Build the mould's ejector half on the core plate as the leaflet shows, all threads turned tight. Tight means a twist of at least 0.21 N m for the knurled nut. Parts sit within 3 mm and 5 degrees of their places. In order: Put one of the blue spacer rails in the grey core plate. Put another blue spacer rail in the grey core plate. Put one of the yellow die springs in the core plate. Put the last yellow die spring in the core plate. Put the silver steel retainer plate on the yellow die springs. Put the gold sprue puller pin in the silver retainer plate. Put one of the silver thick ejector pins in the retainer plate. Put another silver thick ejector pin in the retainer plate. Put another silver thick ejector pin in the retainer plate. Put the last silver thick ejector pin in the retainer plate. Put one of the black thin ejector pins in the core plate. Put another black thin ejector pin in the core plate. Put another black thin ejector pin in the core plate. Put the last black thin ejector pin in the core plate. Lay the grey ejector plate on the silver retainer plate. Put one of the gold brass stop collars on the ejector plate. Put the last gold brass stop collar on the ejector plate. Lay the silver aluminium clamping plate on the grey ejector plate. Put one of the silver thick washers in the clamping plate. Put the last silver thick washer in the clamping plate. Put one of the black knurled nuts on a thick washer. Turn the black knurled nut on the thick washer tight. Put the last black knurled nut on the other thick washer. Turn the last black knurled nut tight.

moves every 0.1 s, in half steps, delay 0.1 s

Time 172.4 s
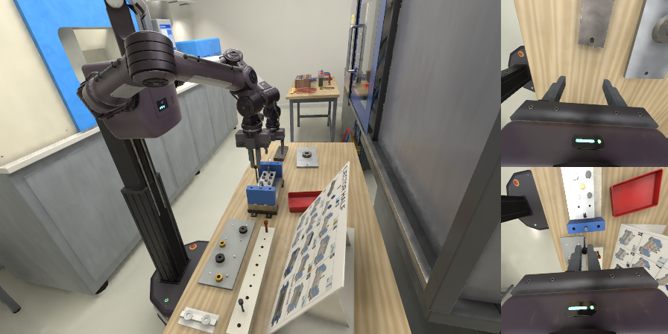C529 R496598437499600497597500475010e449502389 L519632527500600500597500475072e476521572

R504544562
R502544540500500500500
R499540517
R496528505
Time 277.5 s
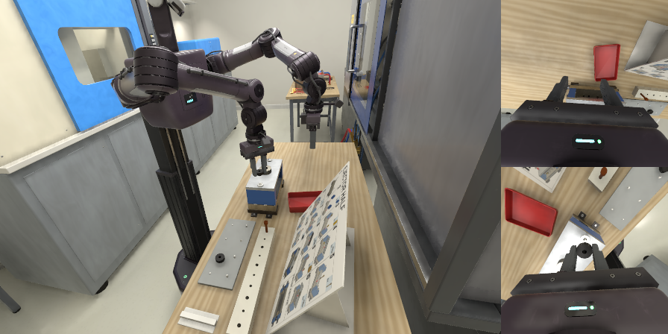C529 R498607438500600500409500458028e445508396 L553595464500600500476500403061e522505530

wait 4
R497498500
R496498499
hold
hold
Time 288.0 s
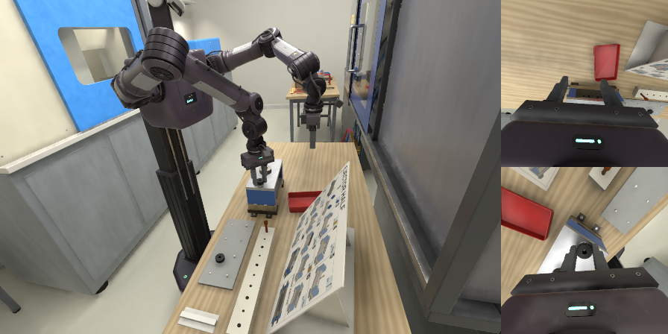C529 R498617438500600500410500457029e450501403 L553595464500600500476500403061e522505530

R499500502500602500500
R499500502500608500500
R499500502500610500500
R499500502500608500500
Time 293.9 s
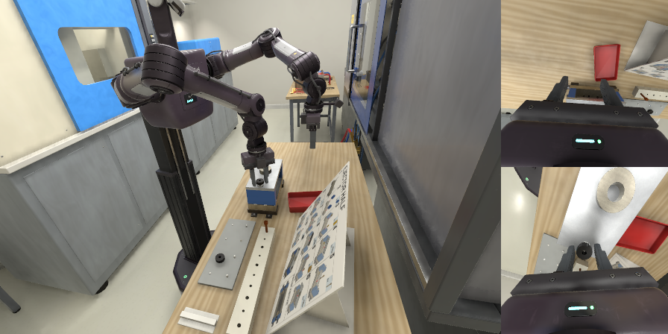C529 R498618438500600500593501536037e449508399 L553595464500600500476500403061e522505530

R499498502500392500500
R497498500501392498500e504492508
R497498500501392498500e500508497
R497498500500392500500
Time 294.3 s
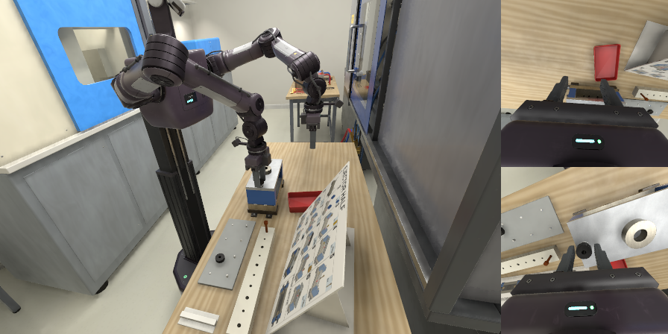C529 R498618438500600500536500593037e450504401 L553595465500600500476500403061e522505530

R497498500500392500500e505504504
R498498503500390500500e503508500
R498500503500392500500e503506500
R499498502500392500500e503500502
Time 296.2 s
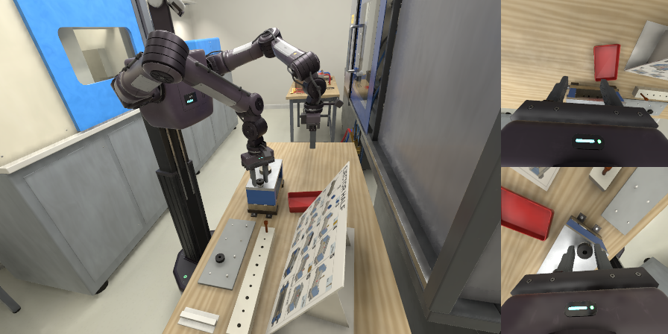C529 R498618438500600500410500456037e450502403 L553595464500600500476500403061e522505530

hold
hold
hold
R499498502500522500500
R499498502500566500500
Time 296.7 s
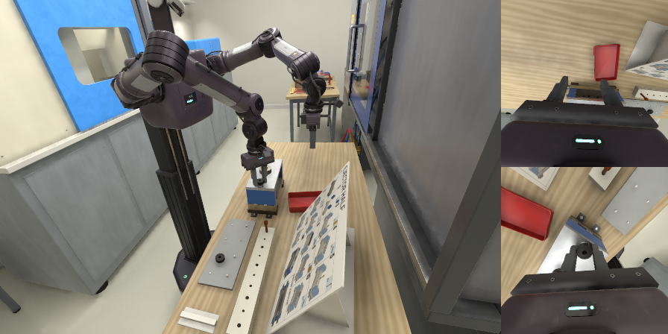C529 R498618438500600500410500457028e450502403 L553595464500600500476500403061e522505530

R499498502498598499500
R499498502498606499500
R499498502501608498500
R499498502501608498500
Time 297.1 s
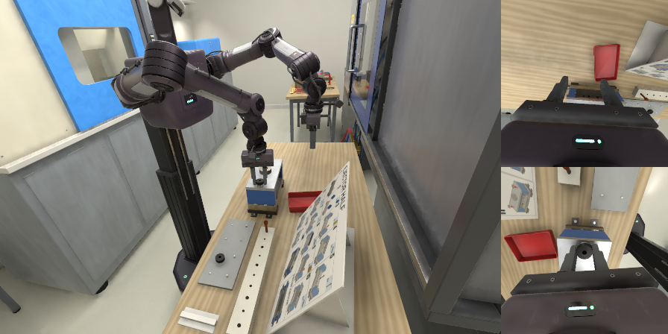C529 R498618438499600500402500520028e449507399 L553595464500600500476500403061e522505530

R499498502500608500500
R499498502498608499500
R499498502498610499500e498524493
R499498502500610500500
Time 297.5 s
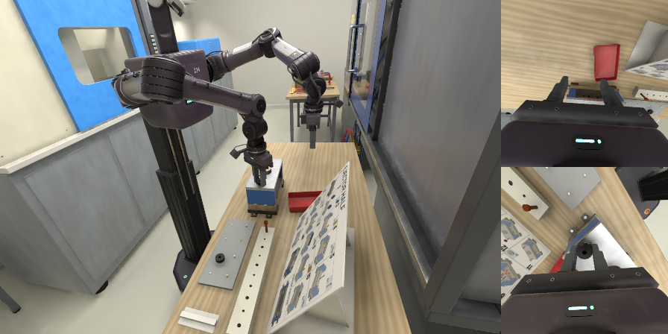C529 R498618437500600500448500586028e447514396 L553595464500600500476500403061e522505530

R499498502500608500500
R499498502498608499500
R499498502498610499500e500518497
R498498503500608500500e503502502
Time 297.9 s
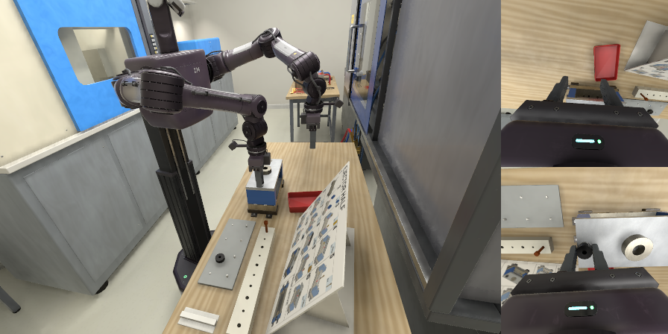C529 R498618437500600500529500596028e446520394 L553595464500600500476500403061e522505530

R498498503500608500500e503500502
R498498503500608500500e503504502
R498498503500610500500e503502502
R498498503500610500500
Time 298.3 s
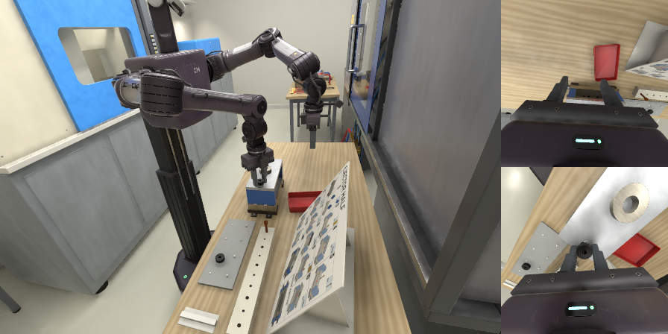C529 R498618437500600500591500542028e446520394 L553595464500600500476500403061e522505530

R499498502500608500500e503502502
R499498502500608500500e505494504
R499498502500610500500e505494504
R499498502500610500500e503504502
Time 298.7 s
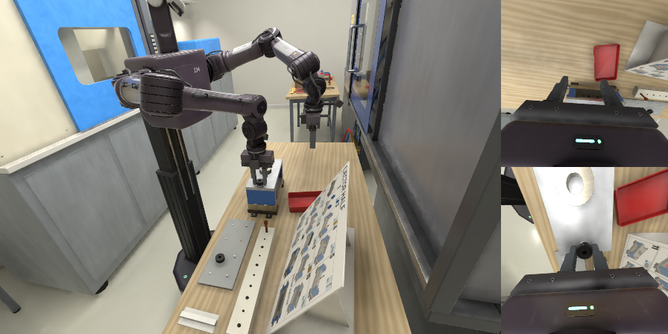C529 R498618437500600500592500461028e446520394 L553595464500600500476500403061e522505530

R500498503500608500500e505504504
R500498503500608500500e505500504
R500498503500610500500
R500498503500608500500e500520500
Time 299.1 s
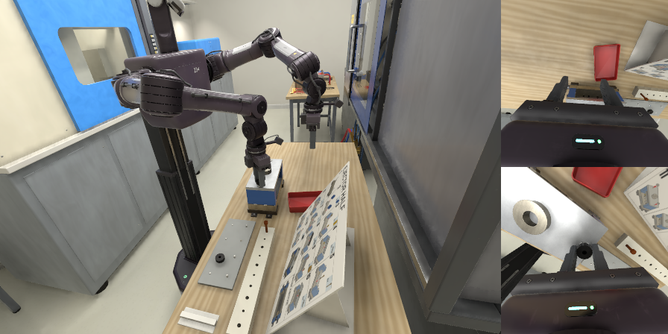C529 R498618437500600500533500406028e446520394 L553595464500600500476500403061e522505530

R499498502500588500500
R499498502500544500500
hold
hold
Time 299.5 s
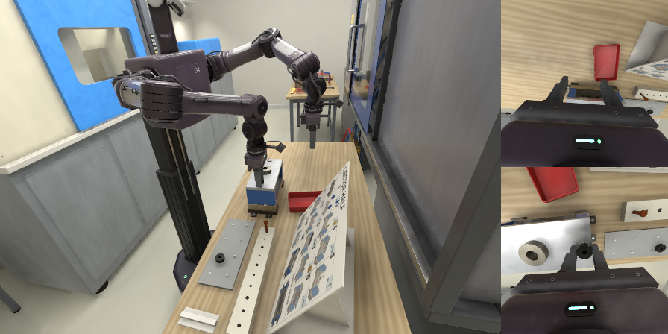C529 R498618437500600500473500404028e445524393 L553595464500600500476500403061e521505530

R499498502500500500510
R499498502500500500508
hold
hold
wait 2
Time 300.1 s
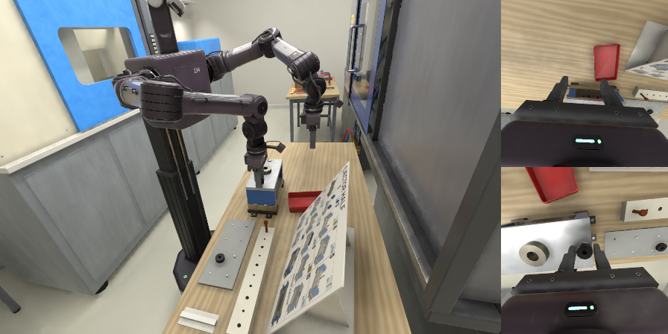C529 R498618437500600500473500404036e445524393 L553595464500600500476500403061e521505530

R498500503500496500500
R498498503500458500500
R497498500500416500500e508480506
R497498500500396500500
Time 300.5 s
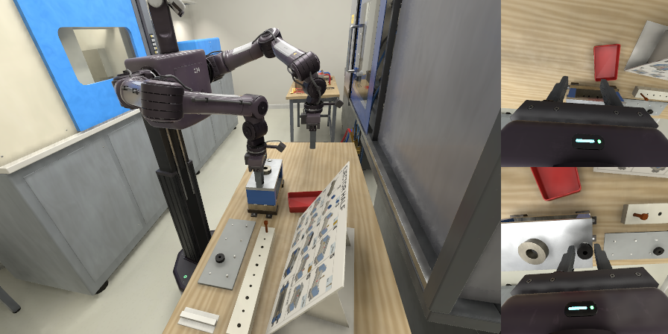C529 R498618438500600500486500401036e445523393 L553595464500600500476500403061e522505530

R499500502500392500500
R499500502500392500500e508474509
R499498502500392500500
R496498502500390500500
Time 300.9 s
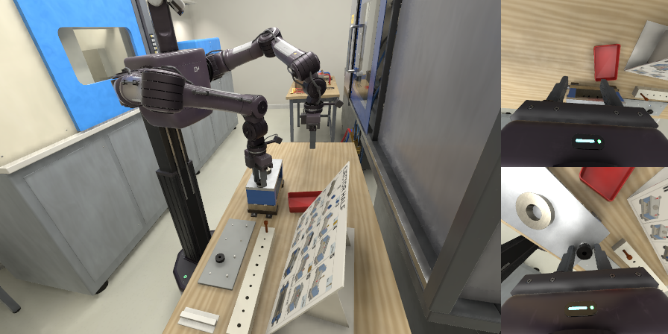C529 R498618438500600500562500422036e447517395 L553595464500600500476500403061e522505530

R496498502500392500500e508474512
R497498500500392500500
R499498502500392500500
R499498502501392498500e509474515
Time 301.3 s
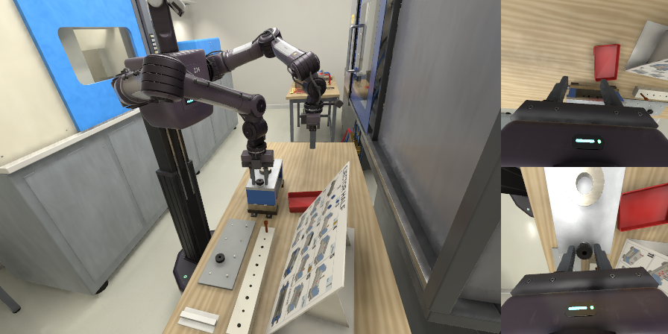C529 R498618438499600500599500483036e448512397 L553595464500600500476500403061e522505530

R499498502501392498500
R497498500500392500500
R497500500500392500500
R499498502500392500500e507490511
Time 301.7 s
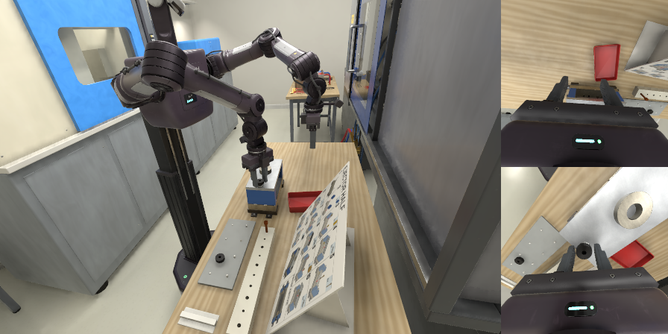C529 R498618438500600500572500570036e450506400 L553595464500600500476500403061e522505530

R499498502500392500500e503500502
R499498502500390500500e503502502
R497498500500392500500e501506498
R497498500501392498500
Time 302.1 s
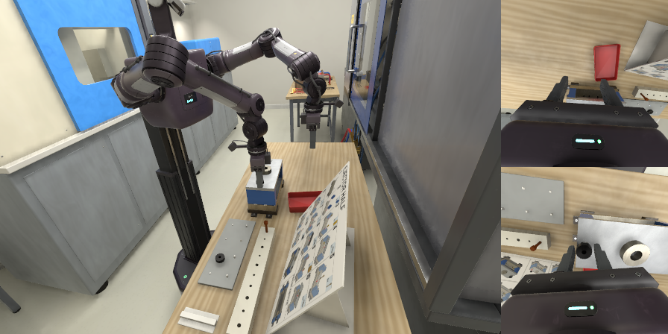C529 R498618438499600500496500600036e450504401 L553595464500600500476500403061e522505530

R499500502501392498500e502502501
R499500502500392500500e505504504
R497498500500392500500e503508500
R499498502500390500500e503506500
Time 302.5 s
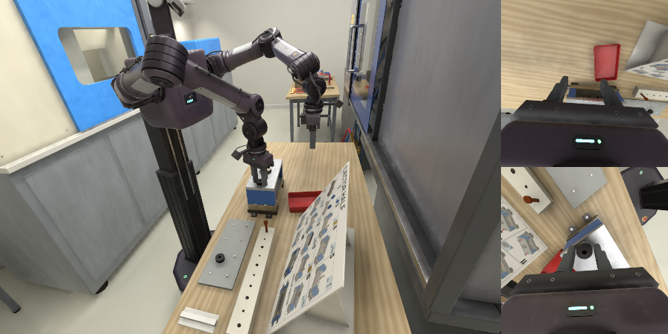C529 R498618438500600500424500565036e450504401 L553595464500600500476500403061e522505530

R496500502500392500500e505502504
R497498500500392500500
R499498502500396500500
R498498503500432500500
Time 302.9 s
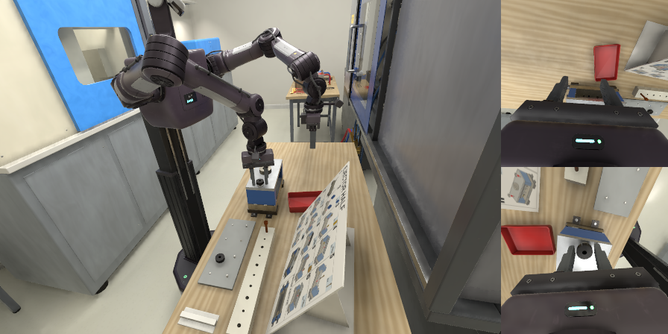C529 R498618437500600500401500487036e450503402 L553595464500600500476500403061e522505530

hold
hold
R497500500500500500500
hold
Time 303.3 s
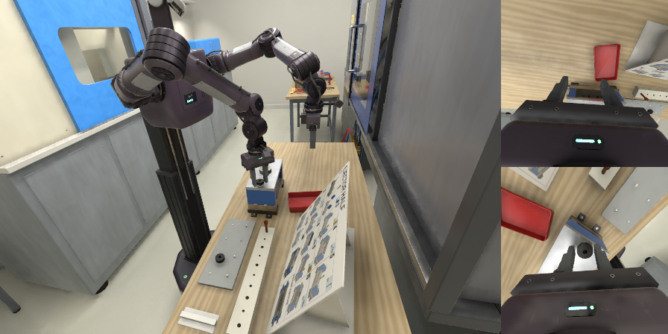C529 R498618438500600500409500458036e451501403 L553595465500600500476500403061e522505530

R497498500500500500487
R499498502
hold
hold
hold
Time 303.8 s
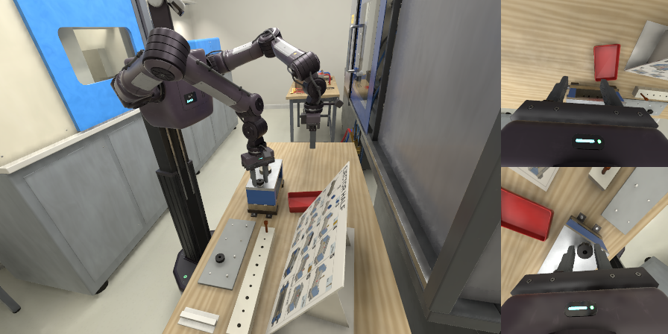C529 R498618438500600500409500458035e451501403 L553595464500600500476500403061e522505530

hold
R499498502500506500500
R499500502500542500494
R499500502498584499500
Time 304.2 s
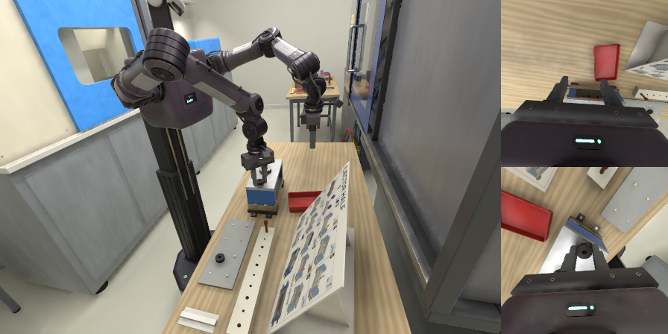C529 R498618438499600500407499464029e451501403 L553595464500600500476500403061e522505530

R499500502498604499500
R499500502501608498500
R499500502501610498500
R499500502500608500500
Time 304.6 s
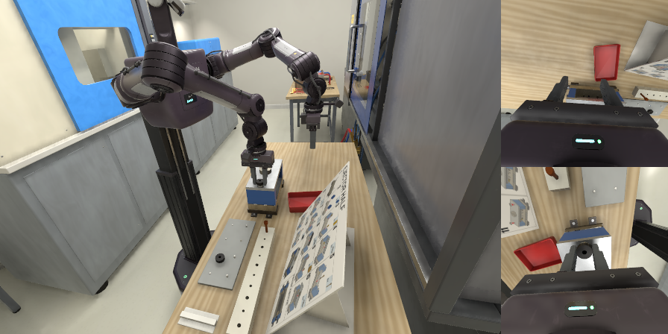C529 R498618438500600500408500540029e449507399 L553595464500600500476500403061e522505530

R499500502500608500500e496528489
R499500502500608500500
R499500502500608500500
R499500502498608499500
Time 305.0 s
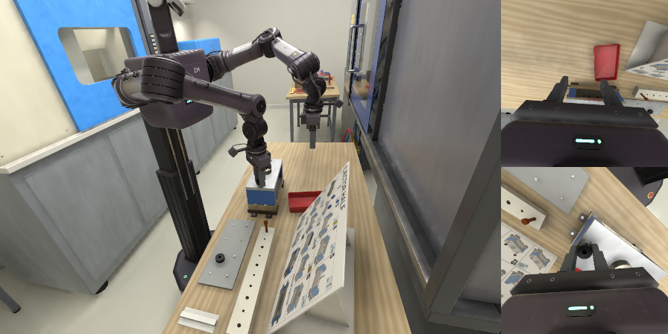C529 R498618438500600500468500595029e448513396 L553595464500600500476500403061e522505530

R499500502498608499500e501520498
R498500503500608500500
R498500503500608500500
R498500503500608500500
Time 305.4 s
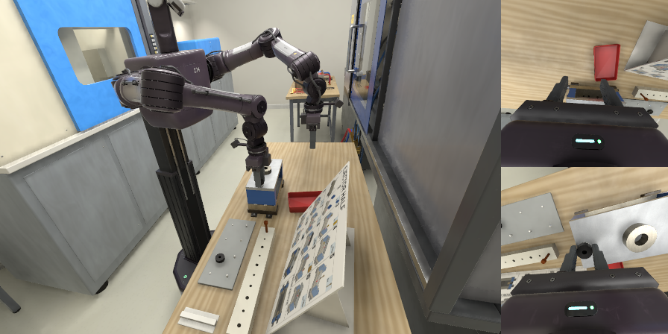C529 R498618437500600500548500587029e446518395 L553595464500600500476500403061e522505530

R498500503500608500500e503504502
R498500503500608500500
R498500503500608500500e500516500
R498500503500608500500e503506502
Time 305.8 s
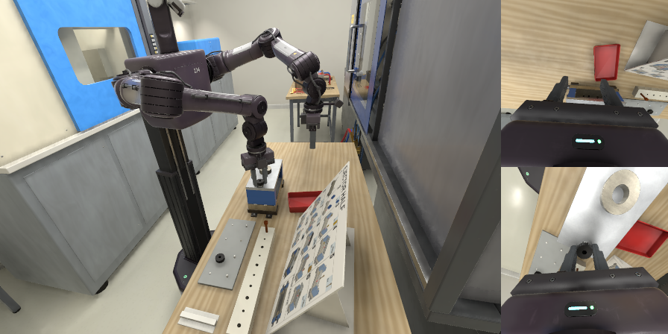C529 R498618437500600500597500523029e446521394 L553595464500600500476500403061e522505530

R499500504500608500500e505502504
R499500504500608500500e503506502 Le499506492
R499500504500608500500e505500504 Le499508492
R500500503500608500500
